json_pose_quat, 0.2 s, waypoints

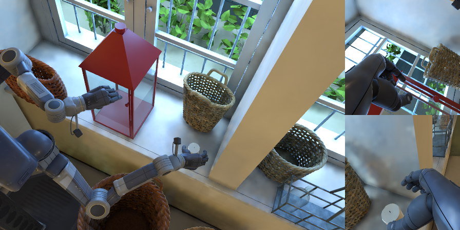R 451 -706 210, 75 13 -65, 17 -99 0, 80, tips 15 -1 124, 21 94 125, 4 94 125, -12 95 122, -27 93 108. L 401 -338 421, 76 -22 -62, -32 69 -65, 14, tips 15 -27 125, 15 -67 126, 6 -44 75, -10 -40 66, -21 -39 59. Camera -173 -733 1376, 54 14 -83, 41 -91 11
{"right": {"position": [0.451, -0.706, 0.210], "rotation": [0.036, -0.904, -0.075, -0.419], "gripper": 0.080, "thumb": [0.015, -0.001, 0.124], "index": [0.021, 0.094, 0.125], "middle": [0.004, 0.094, 0.125], "ring": [-0.012, 0.095, 0.122], "little": [-0.027, 0.093, 0.108]}, "left": {"position": [0.401, -0.338, 0.421], "rotation": [0.355, -0.297, 0.848, -0.256], "gripper": 0.014, "thumb": [0.015, -0.027, 0.125], "index": [0.015, -0.067, 0.126], "middle": [0.006, -0.044, 0.075], "ring": [-0.010, -0.040, 0.066], "little": [-0.021, -0.039, 0.059]}}

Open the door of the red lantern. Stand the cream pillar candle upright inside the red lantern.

{"right": {"position": [0.451, -0.706, 0.155], "thumb": [0.015, -0.001, 0.125], "index": [0.021, 0.095, 0.126], "little": [-0.027, 0.096, 0.106]}, "left": {"position": [0.401, -0.338, 0.366], "rotation": [0.354, -0.303, 0.848, -0.254], "thumb": [0.015, -0.026, 0.125], "little": [-0.021, -0.039, 0.060]}}
